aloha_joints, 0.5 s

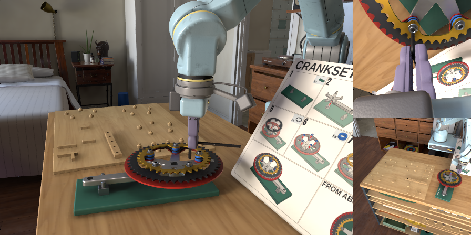R joints -36 50 -20 82 3 59 27, 608 244 956, 1 -1 -100, -54 -84 0, 4. Torso joints 580. Base. Camera 822 714 1156, -34 -89 -29, -93 35 1
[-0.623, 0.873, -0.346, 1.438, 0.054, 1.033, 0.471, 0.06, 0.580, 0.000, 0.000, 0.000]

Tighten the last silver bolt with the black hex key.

[-0.466, 0.837, -0.091, 1.465, -0.170, 0.974, -0.338, 0.00, 0.581, 0.000, 0.000, 0.000]
